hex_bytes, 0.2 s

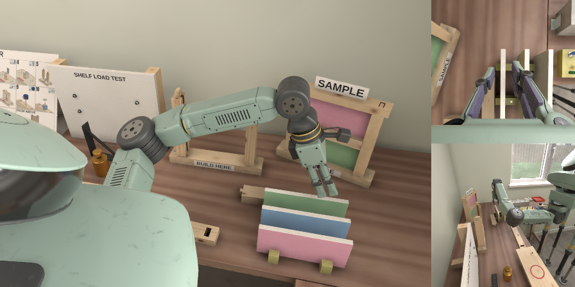R 253 560 563, 41 91 -10, -23 0 -97, 33. Base. Camera 708, -1 61 79, 100 2 0

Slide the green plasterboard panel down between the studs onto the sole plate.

7BC7FD8D5800800800B88800800800
